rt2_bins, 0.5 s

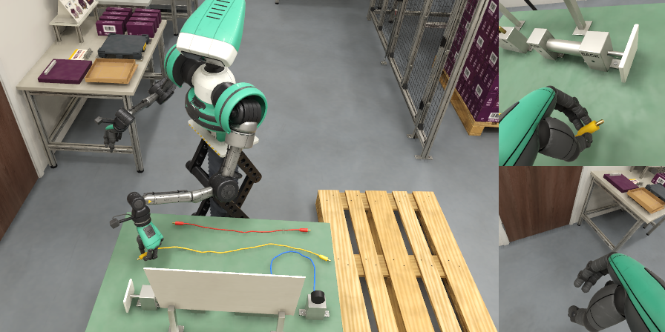R 381 -294 137, 31 9 -95, -7 -99 -12, 27, tips 15 26 125, 24 68 126, 6 68 125, -10 40 66, -21 39 60. L 489 283 74, 17 -23 -96, 22 -94 26, 8, tips 15 -37 123, 24 -60 125, 7 -60 124, -10 -43 56, -22 -41 51. Base. Camera 769 1290 1380, -45 -61 -66, -82 57 3

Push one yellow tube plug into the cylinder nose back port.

0 128 128 128 128 128 128 183 128 128 128 128 128 128 128 128 128 128 128 128 128 128 128 113 146 121 109 127 196 255 128 128 128 128 128 128 128 128 128 128 128 128 128 128 128 128 128 128
